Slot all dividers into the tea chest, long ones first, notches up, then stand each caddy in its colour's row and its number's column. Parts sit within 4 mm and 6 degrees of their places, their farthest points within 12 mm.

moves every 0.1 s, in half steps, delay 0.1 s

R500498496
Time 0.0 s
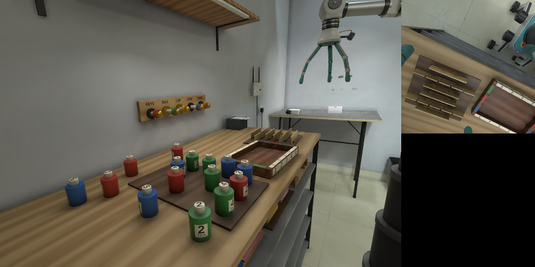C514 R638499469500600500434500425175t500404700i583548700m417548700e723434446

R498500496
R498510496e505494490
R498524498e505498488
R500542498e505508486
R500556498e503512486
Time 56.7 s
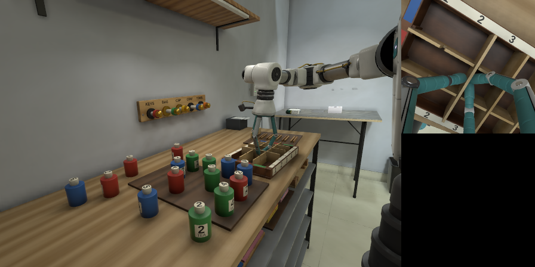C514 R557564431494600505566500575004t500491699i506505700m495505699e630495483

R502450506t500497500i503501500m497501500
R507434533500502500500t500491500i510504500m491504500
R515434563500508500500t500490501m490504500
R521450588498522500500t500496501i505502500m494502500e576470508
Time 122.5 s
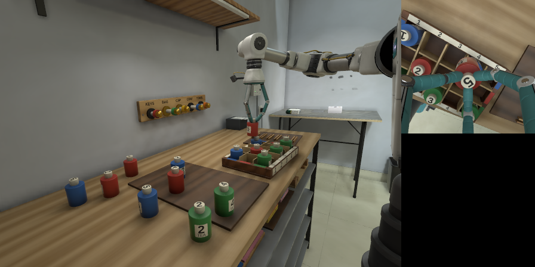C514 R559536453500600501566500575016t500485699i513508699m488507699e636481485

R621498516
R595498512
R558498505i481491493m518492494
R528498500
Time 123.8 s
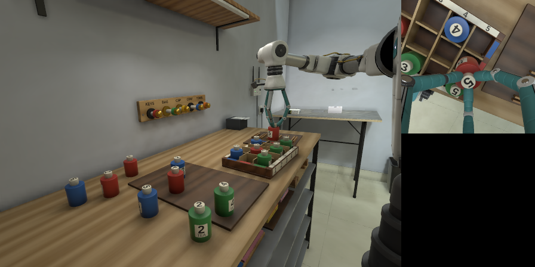C514 R579544456503600501566497575017t500485699i513508699m488507700e659485484

R500558496
R500540496t500509497i486493495m514493495
R500522496t500503499i495498498m505498498
R500506498t500499500i501500500m499500500
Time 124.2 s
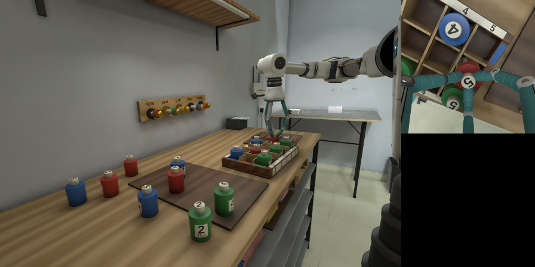C514 R579554456503600501566497575017t500485699i513508699m488507700e660489484

Rt500499500i501501500m499501500
Rt500498500i501501500m499501500
Rt500498500i501501500m498501500
Rt500494500i504502500m494503500
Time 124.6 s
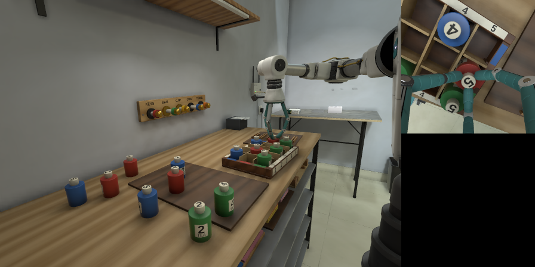C514 R579556456503600501566497575021t500483699i515509700m486509700e661490484

Ri505502500m494503500
hold
R500494496t500499501
R494476494e494486500
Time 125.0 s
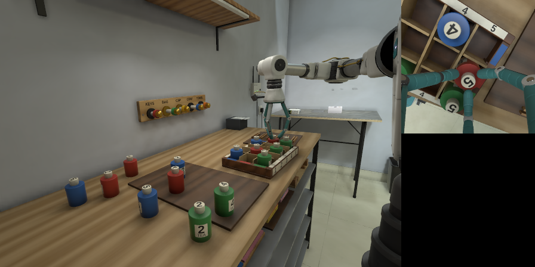C514 R579556456503600501566497575033t500477699i520511700m480512700e661490484

R483456487
R452446470
R421448454
R393464437
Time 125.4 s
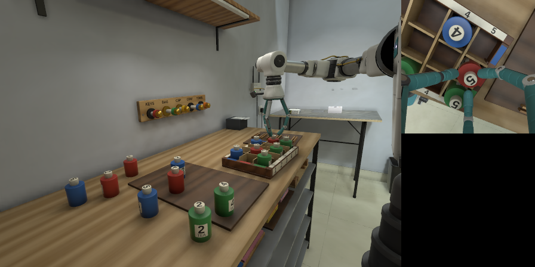C514 R577551455503600501566497575034t500477700i520512700m480512700e657487484

R375480428
R368492421e346498490
R366498419500500502500e351498480
R366500421
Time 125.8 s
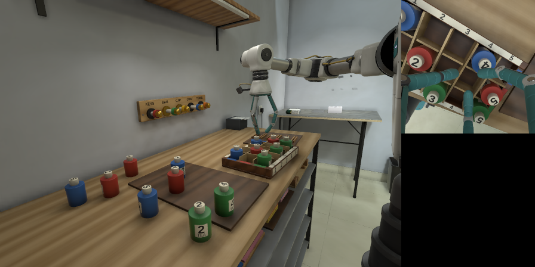C514 R560547445504600501566497575034t500477700i520512700m480512700e635486484

R366500421500500504500
R368500421
R368502419
R368500421
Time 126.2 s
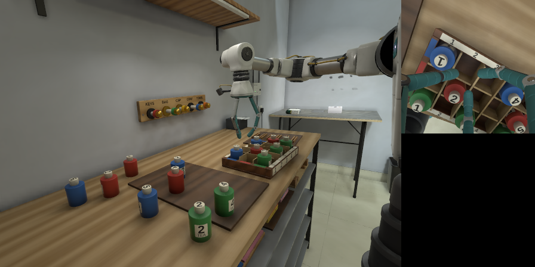C514 R539547433503600501566497575034t500477700i520512700m480512700e611486479

R366500421500500504500
R366500421
R366500421
R368500421
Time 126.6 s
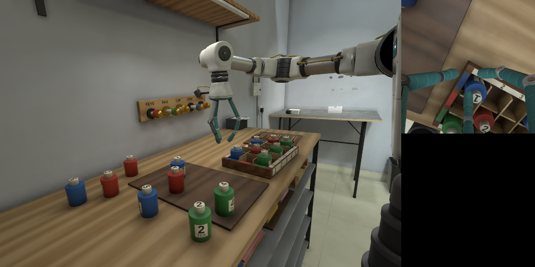C514 R517547421502600500566498575034t500477700i520512700m480512700e590486468

R368500421500500504500
R368500421
R373500426
R391500435
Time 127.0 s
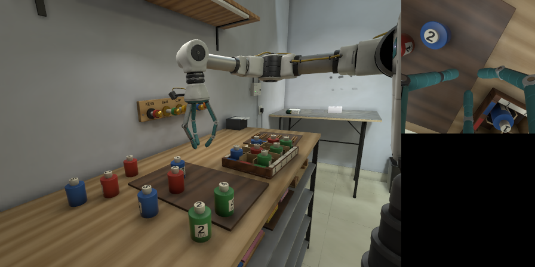C514 R497548410502600500566499575034t500477700i520512700m480512700e573484452

R416500449
R448500468
hold
hold
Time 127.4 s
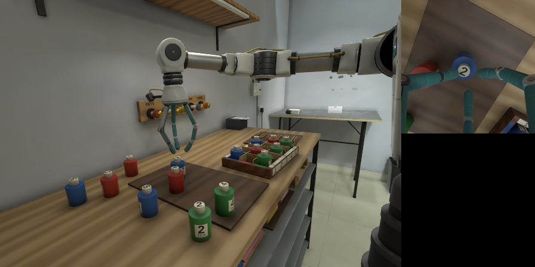C514 R481548401501600500566499575034t500477700i520512700m480512700e562483437

hold
R500498496
hold
R500500496
R500512496
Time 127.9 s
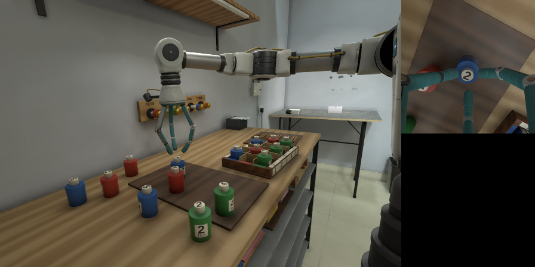C514 R480548400500600500566500575034t500477700i520512700m480512700e561483437

R500526496500500502500t500504500i497498500m503498500
R502538496t500506500i495497500m505497500
R502540498t500506500m505497500
R502530498t500506500i495497500m505497500
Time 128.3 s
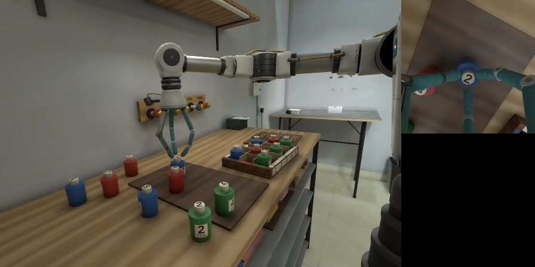C514 R480552400500600500566500575025t500482700i516509700m484510700e561485437

R500520498t500506500i495497500m505497500
Rt500501500i495497500m502499500
Rt500504498i495497498m506496497
Rt500510496i489494495m513492494
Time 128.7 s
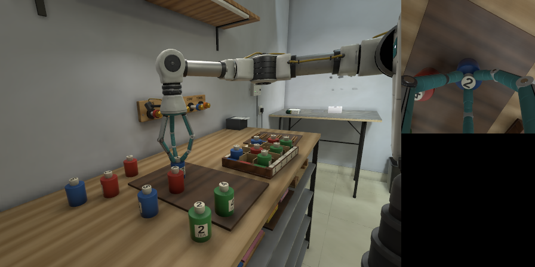C514 R480556400499600500566500575019t500485700i514507700m486508701e562487437

R500496496t500515494i483491492m519489491
R500486496i482491493m519489492
R500472498
R500456498t500513496
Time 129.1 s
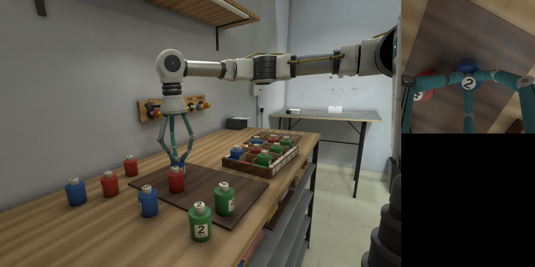C514 R480555400500600500566500575016t500487699i513507699m487508699e562487437

R502450498
R500460496
R500474496
hold
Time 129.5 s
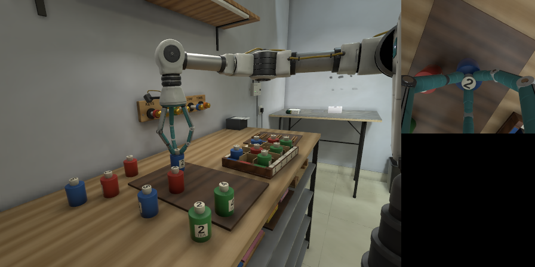C514 R480549400499600500566500575016t500487699i513507699m487508699e562484437

hold
hold
hold
R502476498
R506452500
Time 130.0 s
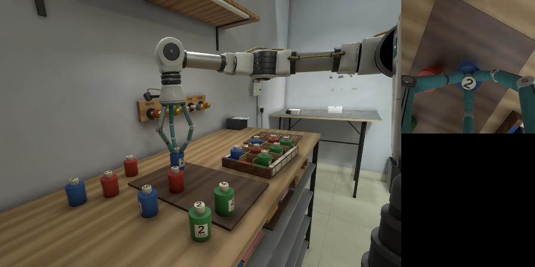C514 R480548400500600500566500575016t500487699i513507699m487508699e561483437

R527432512
R552426526
R585442545
R608462559
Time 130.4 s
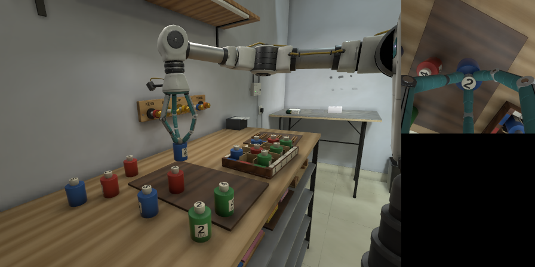C514 R484539402499600500566500575016t500487699i513507699m487508699e563479440

R625482566500500498500
R631492571
R633498571
R633498571500500496500i482491493
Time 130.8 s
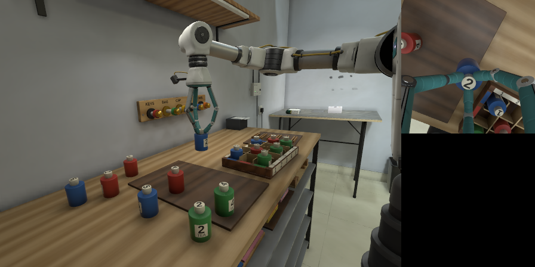C514 R503536413499600500566500575016t500487699i513507699m487508699e576478456

R633498569e616498585
R633500569502500496500e622484578
R631500569e625484570
R625498566
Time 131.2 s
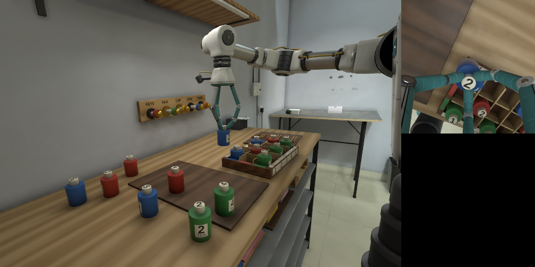C514 R524536424500600501566500575016t500487699i513507699m487508699e594478471

R606500555
R583498543
R552498524t500512496i481492492
hold
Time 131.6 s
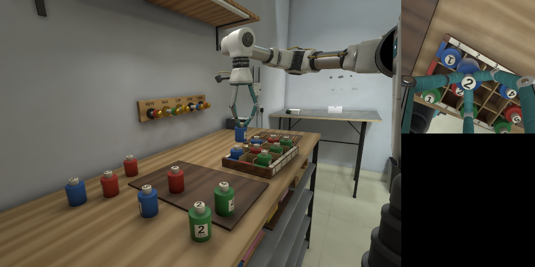C514 R540536433500600501566499575016t500487699i513507699m487508699e612478479

hold
R502498498500500498500
R500498498
hold
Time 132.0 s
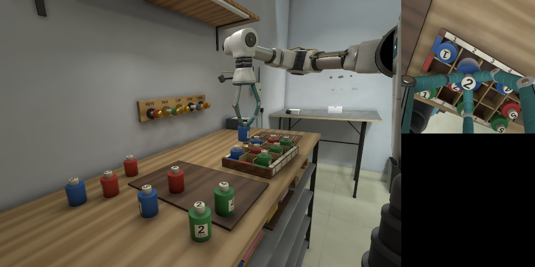C514 R542536434501600501566499575016t500487699i512508699m487508699e615478480

R500502498
R500520498
R500542498498500498500
R500564498
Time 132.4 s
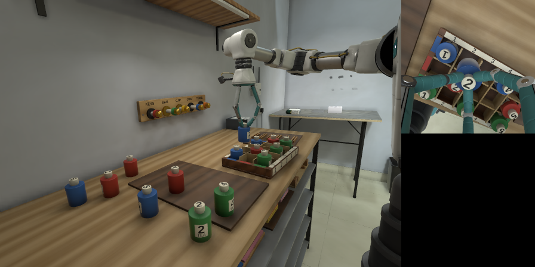C514 R542537435501600501566499575016t500487699i512508699m487508699e615478480

R498574498
R500576496
R500572496
R500558496
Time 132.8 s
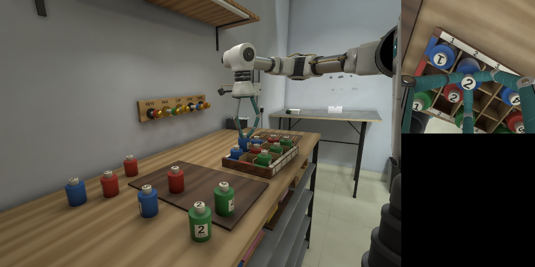C514 R542549435502600500566499575016t500487699i512508699m487508699e616484481

R500542498t500509497i486493495m514492495
Rt500503499i495498498m505497498
Rt500499500i501500500m499500500
Rt500499500i501501500m499501500
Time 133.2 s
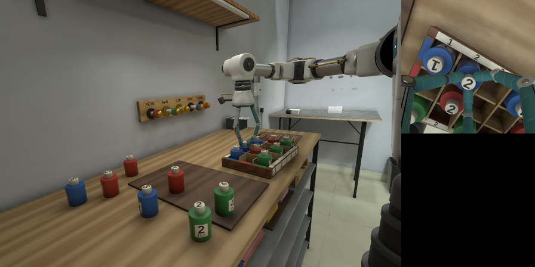C514 R542556435502600500566499575018t500486699i513508699m486508700e616488481

Rt500498500i501501500m499501500
Rt500498500i502501500m499501500
Rt500494500i505502500m496502500
Rt500494500i505503500m496502500
Rt500495500i504502500
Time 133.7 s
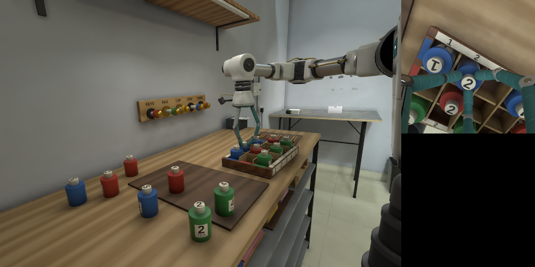C514 R542556435502600500566499575025t500482699i516510699m483510700e616488481

R498494496
R496476494
R487458485
R466446467
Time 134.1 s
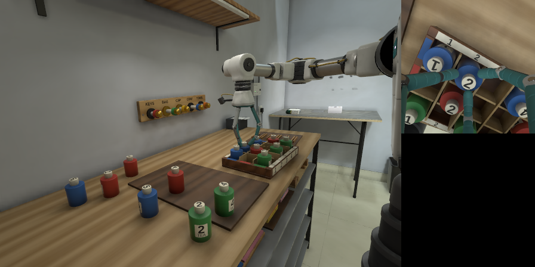C514 R542555435502600500566499575033t500477699i520512699m480511700e616488481

R440448445
R418462423e403476460
R403478408
R397492402500500502500
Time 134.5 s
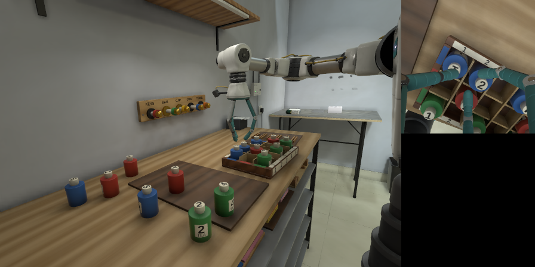C514 R535548428502600500566499575033t500477699i520512699m480511700e606484477

R396498399
R396500399
R396500399
R394502399
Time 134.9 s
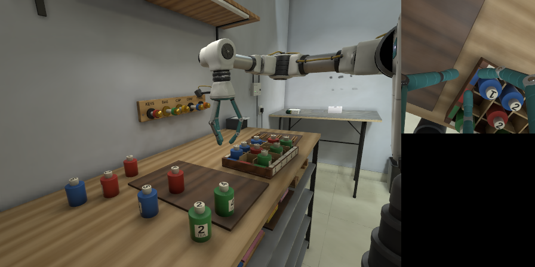C514 R519547413502600500566499575033t500477699i520512699m480511700e588483466

R394502399
R394502399
R395500401502500504500
R397500402
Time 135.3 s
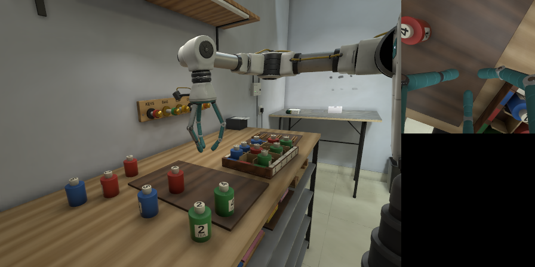C514 R502548398502600500566499575033t500477699i520512699m480511700e572482451

R401500406
R416502419
R435502437
R461500461
